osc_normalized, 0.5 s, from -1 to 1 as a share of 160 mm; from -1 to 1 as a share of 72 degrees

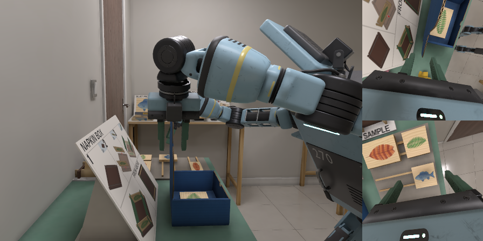R 610 -455 116, 35 -2 -94, -8 -100 -1, 109. L 657 153 238, -2 -25 -97, -100 7 0, 40. Base. Camera 723 748 387, -14 -98 -15, -99 14 1

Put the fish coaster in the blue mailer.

[-0.005, -0.004, -0.254, 0.000, 0.000, 0.000, -0.98, 0.000, 0.000, 0.000, 0.000, 0.000, 0.000, 0.27, 0.000, 0.000, 0.000]
